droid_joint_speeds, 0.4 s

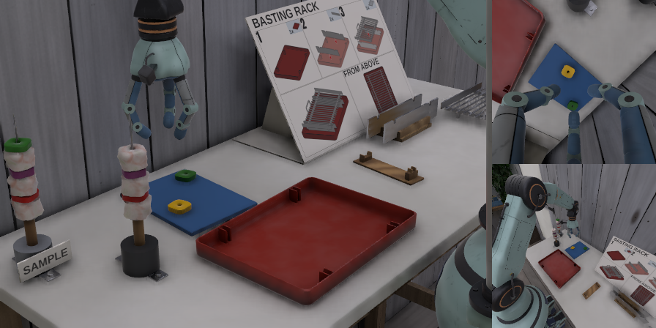R joints -18 30 85 -2 59 14, 517 174 159, -1 0 -100, 99 10 -1, 46, tips 0 -31 146, 27 16 146, -27 16 146. Torso joints 287. Base. Camera -360 940 618, 61 -67 -41, -74 -67 -1

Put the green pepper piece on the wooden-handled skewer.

[0.33, 0.32, -0.19, 0.04, -0.14, -0.34, 0.67, 0.000, 0.000, 0.000, 0.000, 0.000, 0.000, 0.000, 0.000, 0.000, 0.000, 0.000, 0.000, 0.000]
